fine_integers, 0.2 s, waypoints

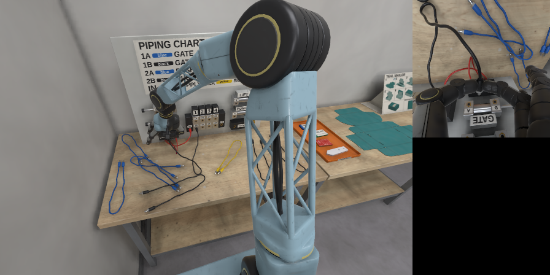R 731 174 184, 32 4 -95, 14 99 9, 6, tips 0 -18 159, 30 95 176, 0 11 161, -30 94 177. Base. Head -16 40. Camera 21 180 750, 74 -21 -64, -28 -96 0
73131,17438,18413,2259,28075,976,585,0,-1783,15891,3034,9533,17607,0,1132,16104,-3034,9420,17662,0,0,0,-2811,6982

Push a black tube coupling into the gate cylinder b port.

78781,21755,15822,1555,28201,1242,0,0,11,14683,3034,9504,17621,0,-1675,14121,-3034,9412,17669,-23,1,-3,-2815,6983
